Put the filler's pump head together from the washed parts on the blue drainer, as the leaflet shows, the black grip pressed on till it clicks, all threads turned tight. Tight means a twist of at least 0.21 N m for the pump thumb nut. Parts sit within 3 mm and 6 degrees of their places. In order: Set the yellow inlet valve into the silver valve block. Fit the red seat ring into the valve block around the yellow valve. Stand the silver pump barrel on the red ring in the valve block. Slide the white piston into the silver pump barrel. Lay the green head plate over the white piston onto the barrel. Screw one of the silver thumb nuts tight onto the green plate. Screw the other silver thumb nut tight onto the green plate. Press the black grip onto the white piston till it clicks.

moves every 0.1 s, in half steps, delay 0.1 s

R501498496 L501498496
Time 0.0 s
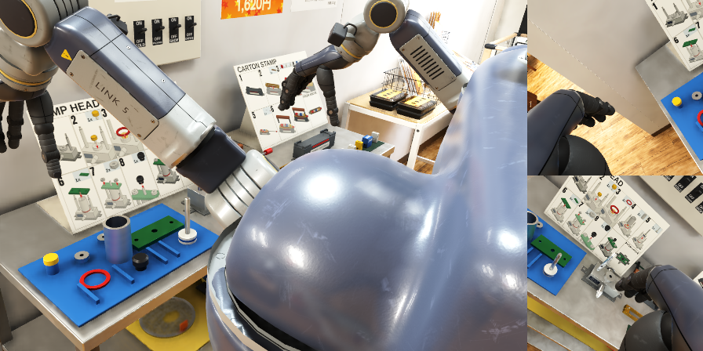C528 R525574463500600500421500562096t515488623i521606624m504606625r487607622l472604602e607570444 L425570391500600500579500438096t515512623i521394624m504394625r487393622l472396602e501569368

B501498500
B504492500
B508483500
B513475499
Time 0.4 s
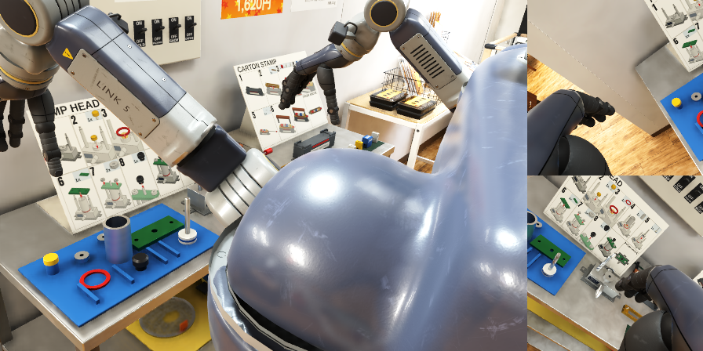C528 R525573466500600500421500562096t515488623i521606624m504606625r487607622l472604602e608570448 L425570393500600500579500438096t515512623i521394624m504394625r487393622l472396602e501569372

B517467499
B520460499
L503500502 B522454499
B525450499
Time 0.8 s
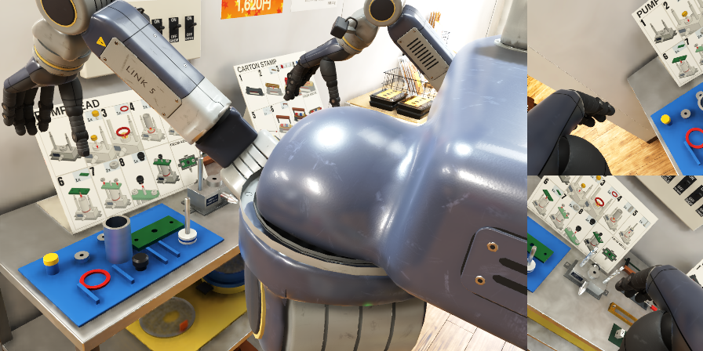C528 R530574486500600499421500562096t515488623i521606624m504606625r487607622l472604602e612570466 L430570414500600500579500438096t515512623i521394624m504394625r487393622l472396602e505569391

B527446499
B528442499
R500500500 B529440499
B530440499
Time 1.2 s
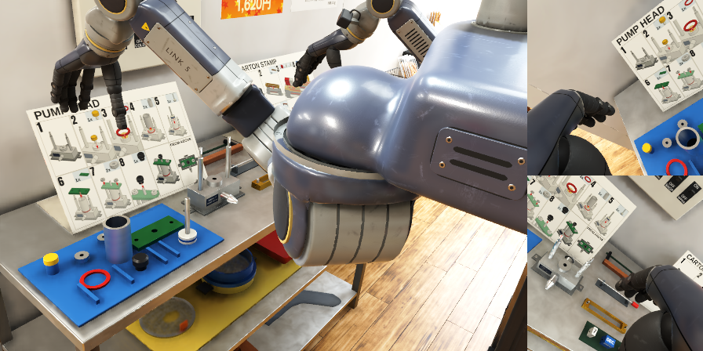C528 R535574509500600500422500562096t515488623i521606624m504606625r487607622l472604602e617570486 L435570438500600500578500438096t515512623i521394624m504394625r487393622l472396602e510569411

B529441498
B528442498
B527445499
B525449499
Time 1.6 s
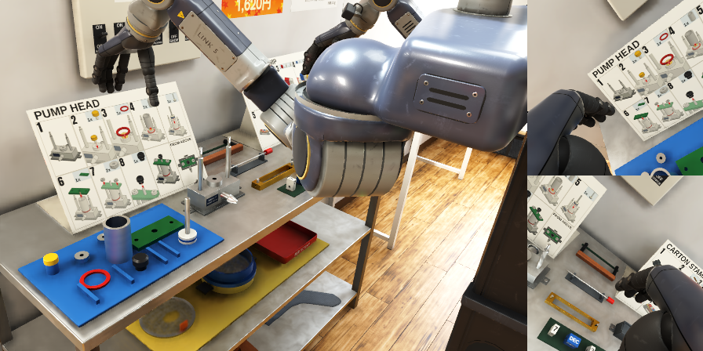C528 R543574542500600499422500562096t515488623i521606624m504606625r487607622l472604602e625570521 L442570470500600500578500438096t515512623i521394624m504394625r487393622l472396602e518569447

B523454499
B520461499
B516468499
B513475500
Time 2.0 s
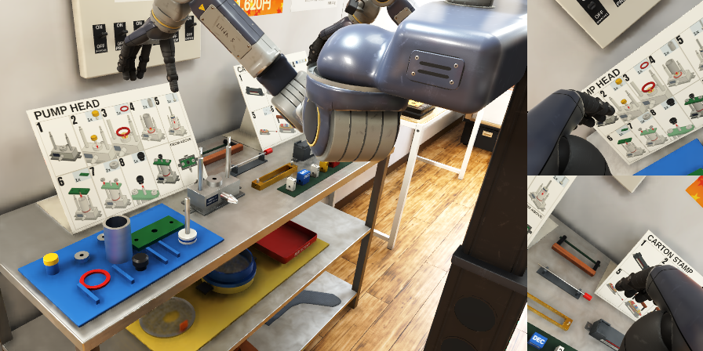C528 R548574562500600499422500563096t515488623i521606624m504606625r487607622l472604602e630570541 L447570491500600499578500437096t515512623i521394624m504394625r487393622l472396602e522569467

B509482500
B504490500
hold
hold
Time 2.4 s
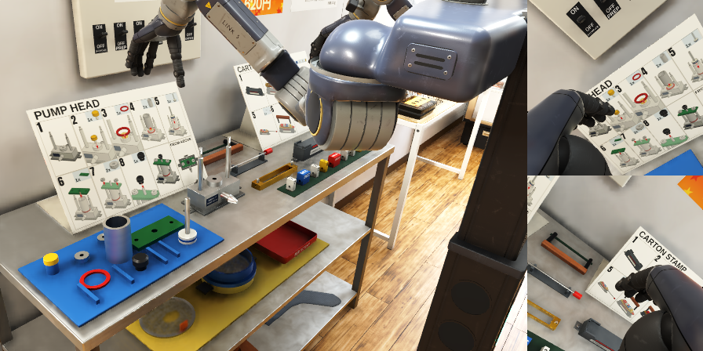C528 R549574567500600499422500563096t515488623i521606624m504606625r487607622l472604602e631570546 L448570496500600500578500437096t515512623i521394624m504394625r487393622l472396602e523569472

hold
hold
hold
hold
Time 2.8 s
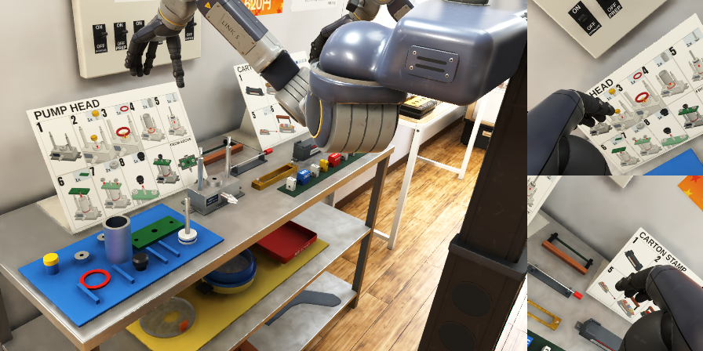C528 R549574566500600499422500563096t515488623i521606624m504606625r487607622l472604602e631570546 L448570495500600500578500437096t515512623i521394624m504394625r487393622l472396602e523569472

hold
hold
hold
hold
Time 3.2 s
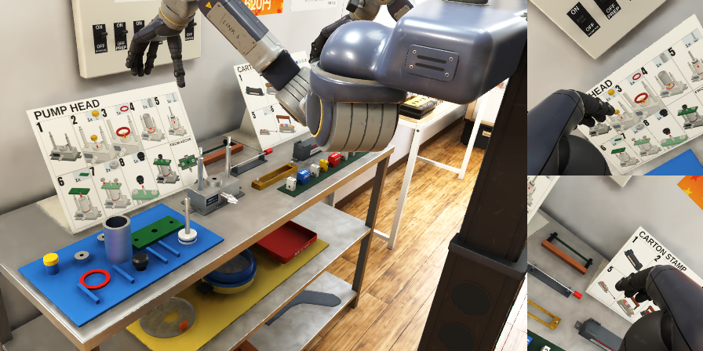C528 R549574566500600499422500563096t515488623i521606624m504606625r487607622l472604602e631570546 L448570496500600500578500437096t515512623i521394624m504394625r487393622l472396602e524569472

Lm500501500
Li498500500m500515500r500508501l500501501
Li496500500m500547485r500538496l502520507
Li495500500m501555465r502563471l505552499
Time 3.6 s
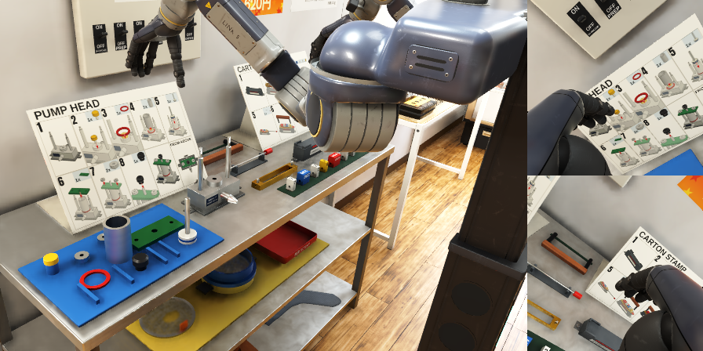C528 R549574566500600499422500563096t515488623i521606624m504606625r487607622l472604602e631570546 L448570496500600500578500437096t515512623i520394624m504403625r488398622l472397603e523569472

Lm502543453r502554450l507563471
Li498500500m502518464r502528451l505543452
Lr501505472l502514460
Lm501501494l500500484
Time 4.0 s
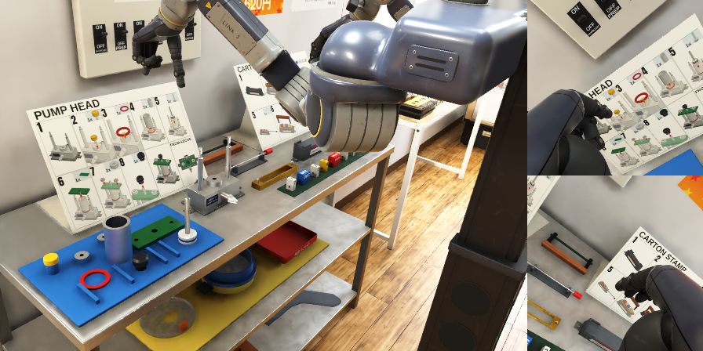C528 R549574566500600499422500563096t515488623i521606624m504606625r487607622l472604602e631570546 L448570495500600500578500437072t515512623i516395624m506456576r490460569l478462565e524569472

Lr500500497l501500498
L492508487t500492501i500508501l501500497
L479522472t500488501i500511501r500500499
L465538454499502502500t500488501i500512501
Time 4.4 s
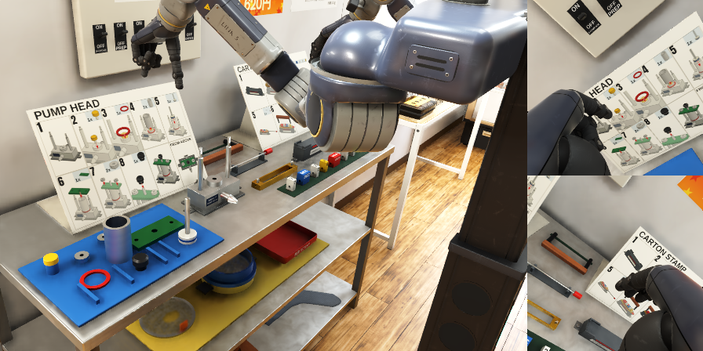C528 R549574566500600499422500563096t515488623i521606624m504606625r487607622l472604602e631570546 L447572494500600500578500437065t515508624i516400625m507456575r490460567l479462561e523570472

L456556445498502503500t500488500i500513500
L453566440498502503500t500487500i500514500
L453570440496502505500t500487500i500512500e477538480
L453572440495502504500t500489500i500509500m500500499r500500499e478538479
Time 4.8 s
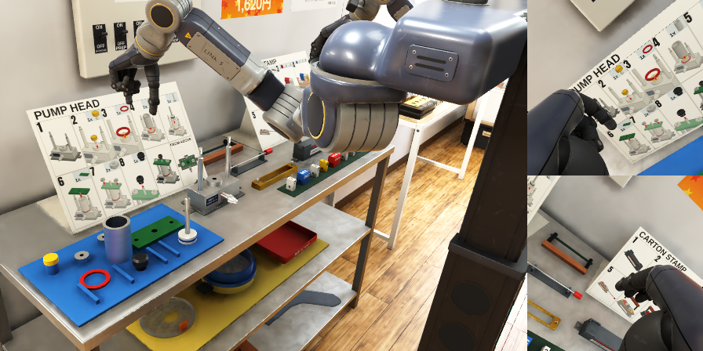C528 R549574566500600499422500563096t515488623i521606624m504606625r487607622l472604602e631570546 L437584482498600498577500436041t515492624i516417625m507456575r490460566l479461559e518577469

L453572440495504504500t500498500i500502500m499500500r500500499e475538476
L453572440496504505500t500494499i500508499m500500499
L453572440495502506500t500501500i500499500m500501500r500500501
L454572441495504506500
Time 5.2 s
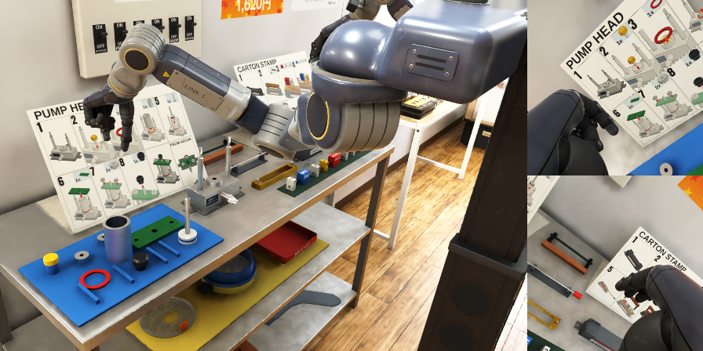C528 R549574566500600499422500563096t515488623i521606624m504606625r487607622l472604602e631570546 L426601470495600494575500434029t515484624i516424625m506456574r490460566l479461559e513585463

L454572441496504505500t500502501
L454574441495502504500t500501500e474528471
L453574443495502504500e476526472
L453572443496504505500e474526468
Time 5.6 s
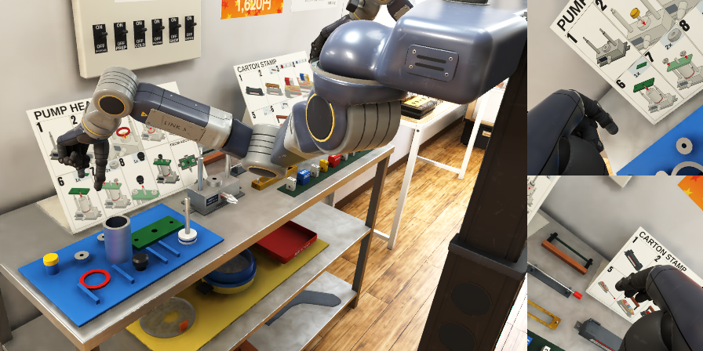C528 R549574566500600499422500563096t515488623i521606624m504606625r487607622l472604602e631570546 L416617457492599490574499432032t515486625i516421625m506457574r490460566l479461559e507593457

L454572441496504505500e472524467
L458568446496502505500e474518468
L463560452e476514472
L468550459499500504500
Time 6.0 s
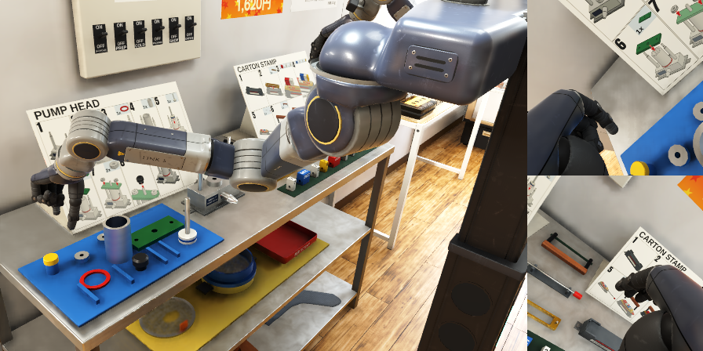C528 R549574566500600499422500563096t515488623i521606624m504606625r487607622l472604602e631570546 L406633445489599488572499431032t515486624i516421625m506457574r490460566l479461559e501598450

L475538466
L484524478499502502500
hold
L500500497500500500500
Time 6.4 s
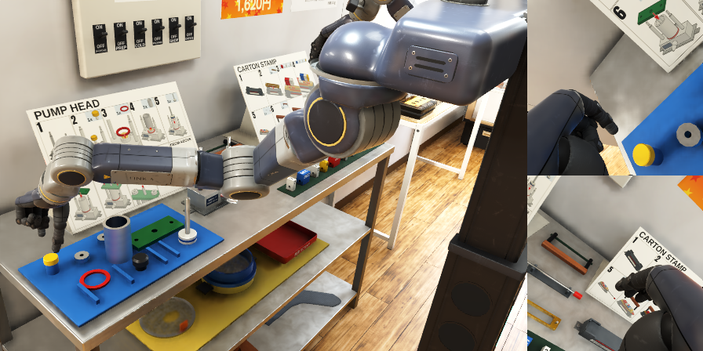C528 R549574566500600499422500563096t515488623i521606624m504606625r487607622l472604602e631570546 L401640439487598487571500430032t515486624i516421625m506457574r490460566l479461559e496600445

hold
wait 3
L502498497
hold
hold
